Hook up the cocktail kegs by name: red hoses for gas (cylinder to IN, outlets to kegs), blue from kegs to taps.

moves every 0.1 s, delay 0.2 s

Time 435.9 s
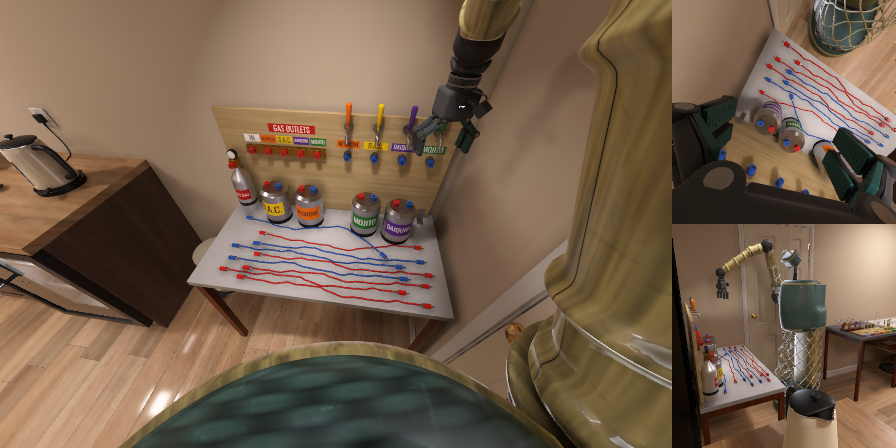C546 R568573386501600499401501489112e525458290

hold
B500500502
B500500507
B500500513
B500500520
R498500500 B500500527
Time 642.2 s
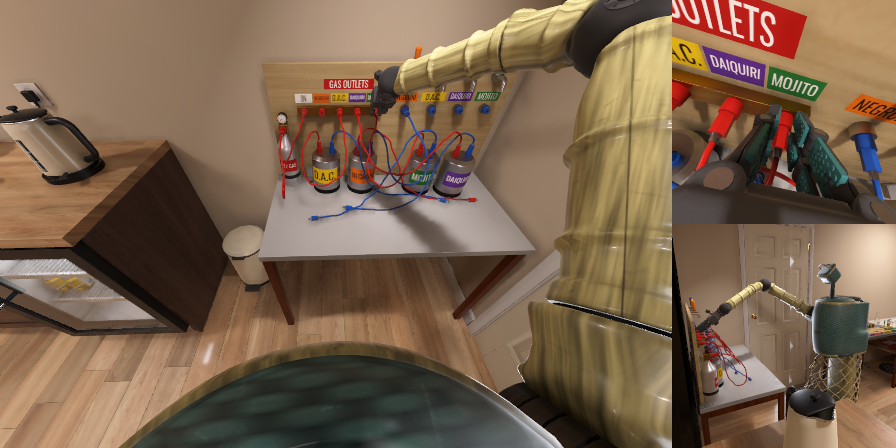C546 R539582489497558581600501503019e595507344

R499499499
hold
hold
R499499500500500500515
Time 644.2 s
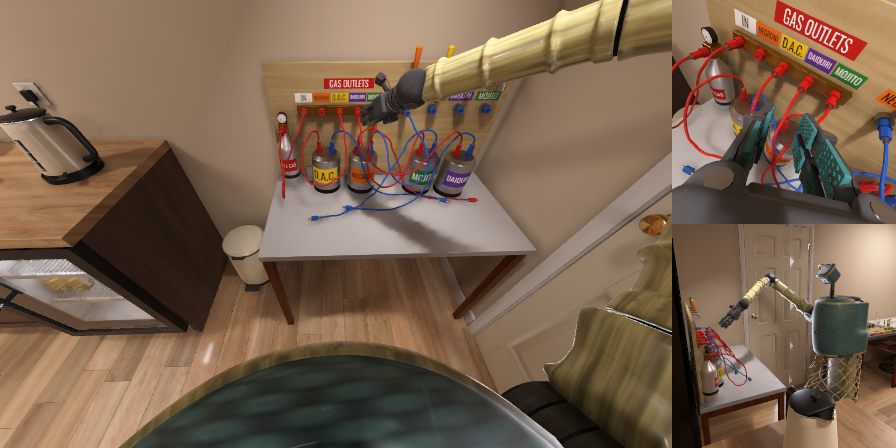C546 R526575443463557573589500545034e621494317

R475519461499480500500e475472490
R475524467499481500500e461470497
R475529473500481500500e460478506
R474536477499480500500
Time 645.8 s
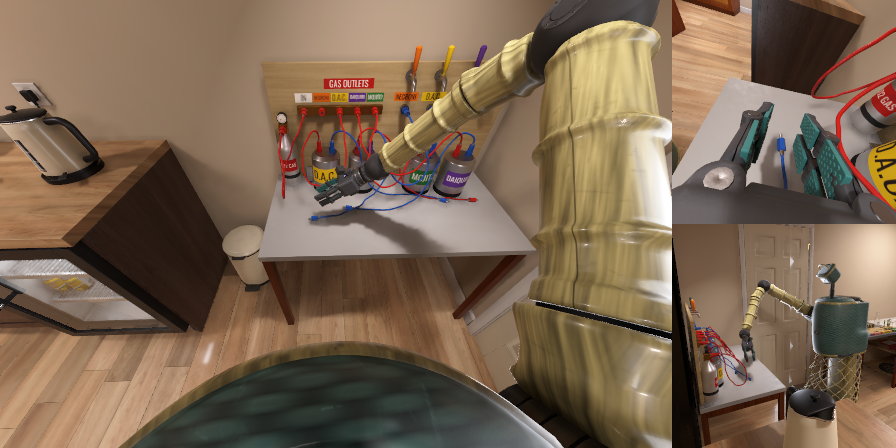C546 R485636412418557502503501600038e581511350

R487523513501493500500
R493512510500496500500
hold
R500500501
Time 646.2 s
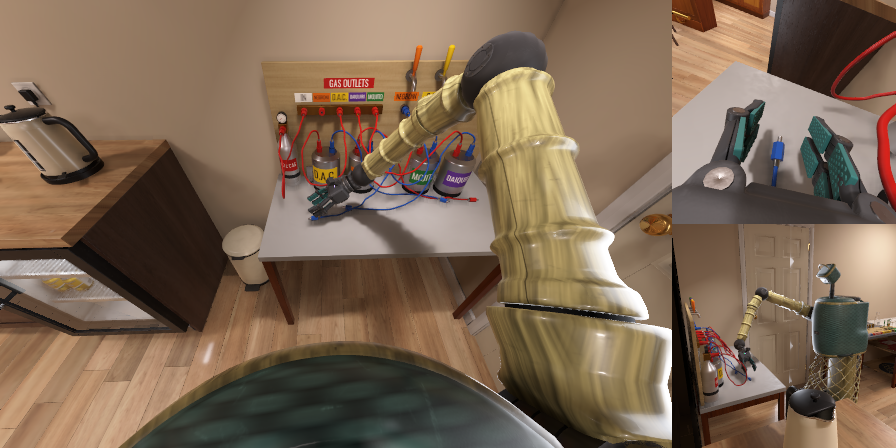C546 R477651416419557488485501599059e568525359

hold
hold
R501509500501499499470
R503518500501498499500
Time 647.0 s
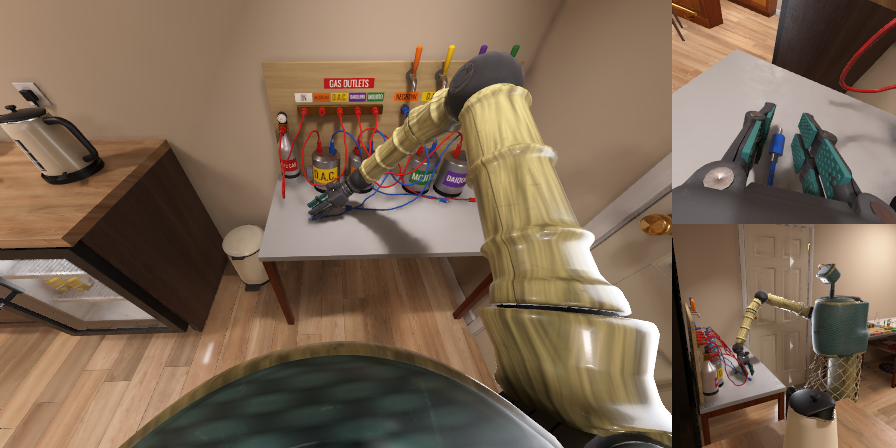C546 R477658418420558485482500598029e565532362

R500507500
hold
hold
R500500500501500500470
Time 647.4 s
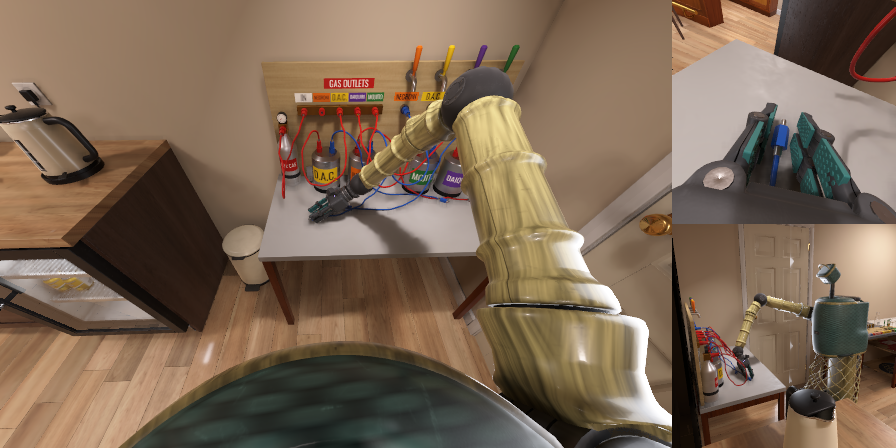C546 R477664418420557485481500598029e565537364

hold
hold
hold
R500493500
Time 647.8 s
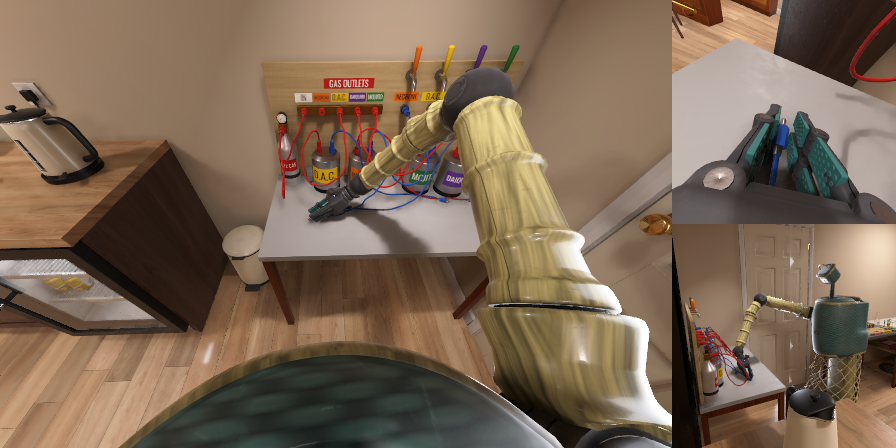C546 R477664418420557485481500598019e565537364

R500482499
R507471496501502498500
R519463492503505497500
R531461489506508496500
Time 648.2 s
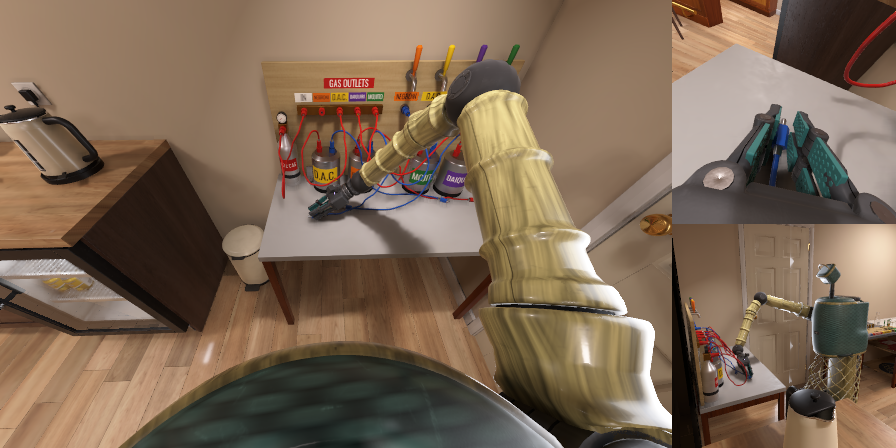C546 R479657417420559487483499599019e567530361

R540466487508510495500e538453471
R545470488509512494500
R547471493509512493500
R548470499509512493500
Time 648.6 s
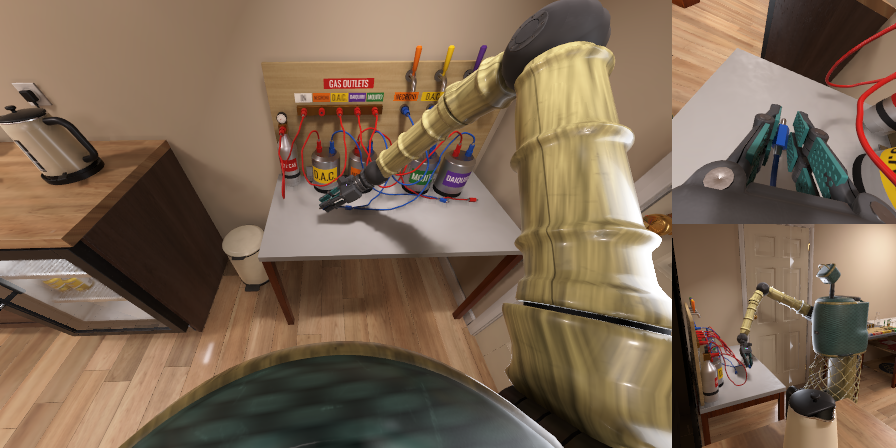C546 R495642413424564506498488599019e584511349

R547469503508513494500
R546469506508513494500
R546469507509512494500
R547469508509513494500
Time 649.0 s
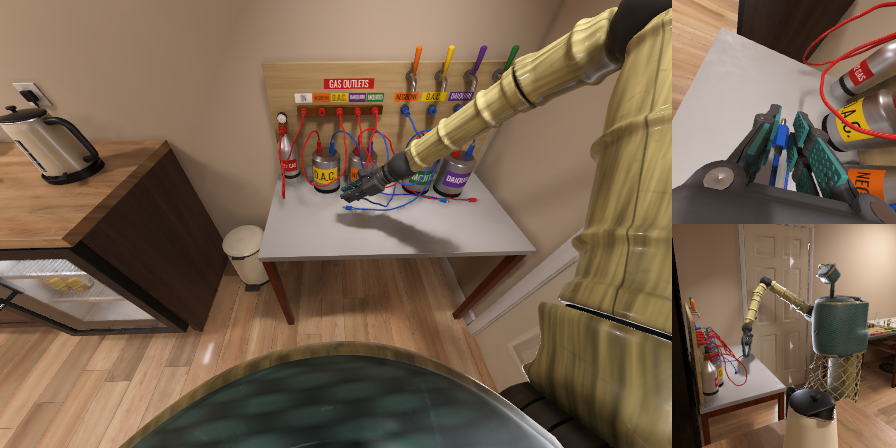C546 R513631413432568526513477596019e599502338

R548470509508513495500
R547471510508512495500
R547471511508512495500
R548471512507512495500
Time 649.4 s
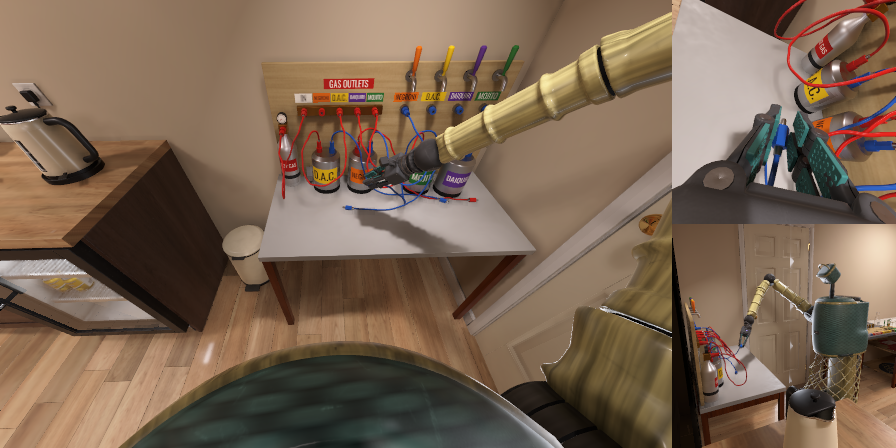C546 R536616417445568549529461587019e621496318

R548472511507512496500
R547472512507512496500
R548472512507512496500
R549472513507512496500
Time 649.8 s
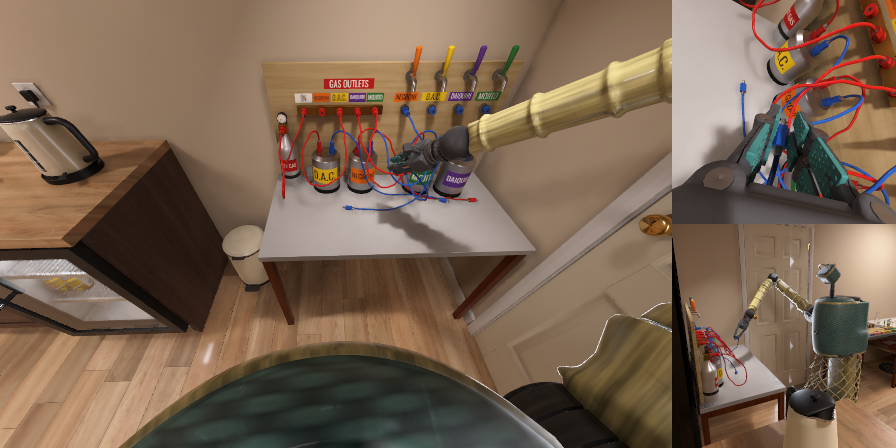C546 R555605421458565563540451578019e632495307

R548472512506512496500
R548473514506512497500
R549476516506512496500
R550479520506512496500
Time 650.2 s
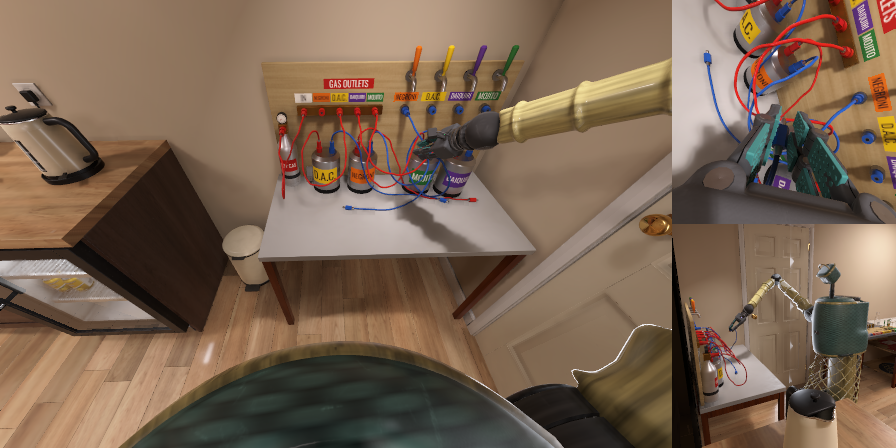C546 R575593426473561575550442565019e641496295

R550482522505512496500
R549485525505513496500e513515499
R547487527506513496500e513519504
R548491530506512497500e509519509
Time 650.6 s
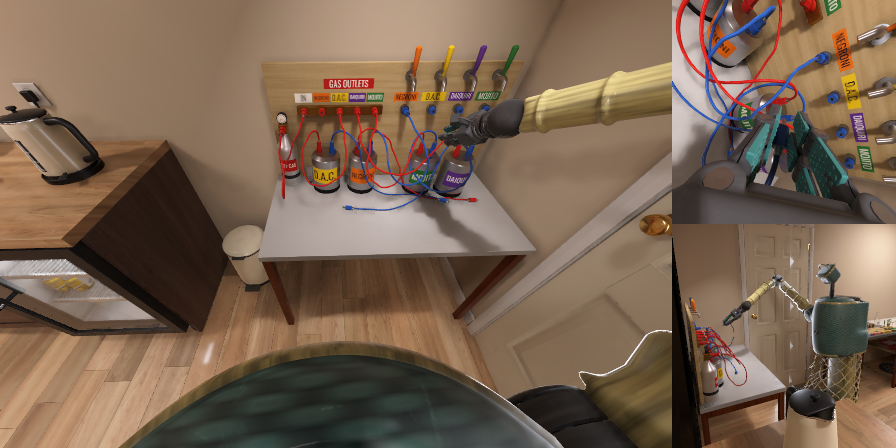C546 R597585435490555583557435551019e646498289

R547493532505512496500e506518514
R546495533505512496500e503518518
R546496534506513496500
R545496534506513496500
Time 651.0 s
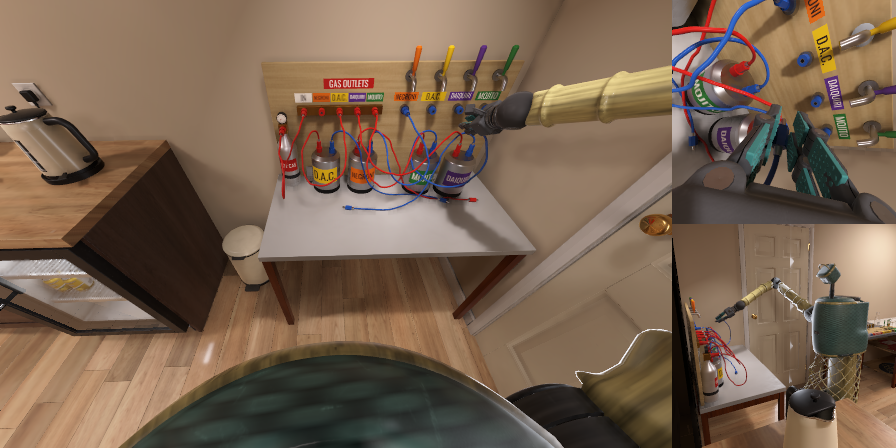C546 R618581448508549587561429535019e649505293

R545496533505512495500
R545496533505512495500
R544496534506513495500
R538500535505512496500
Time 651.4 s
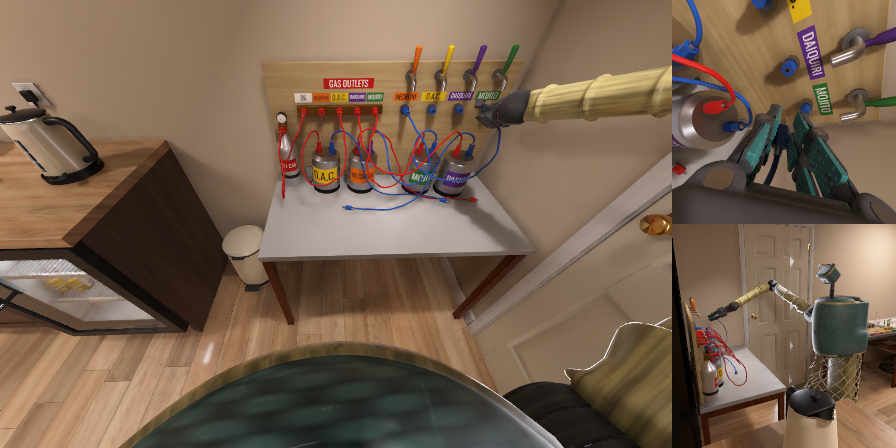C546 R638580463527542587561423518019e648510302

R528506537504509496500
R515509534503506497500
R505510525502503498500
R499506515501501499500
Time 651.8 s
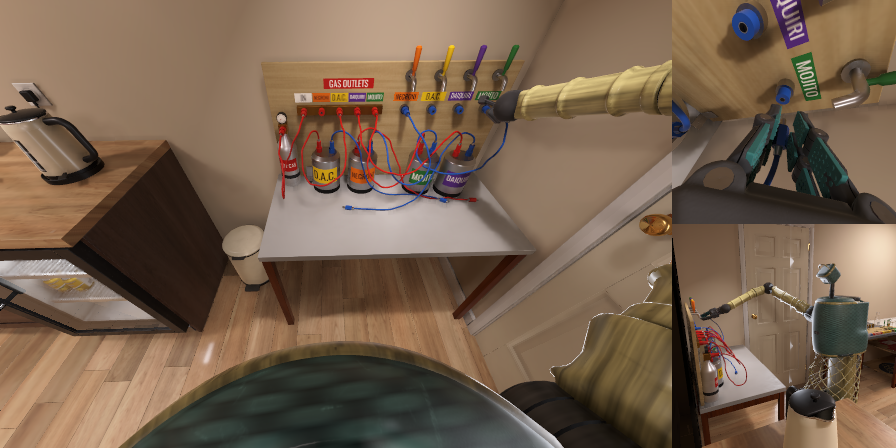C546 R654582480543534584558419503019e639518320

R498503506
hold
hold
hold
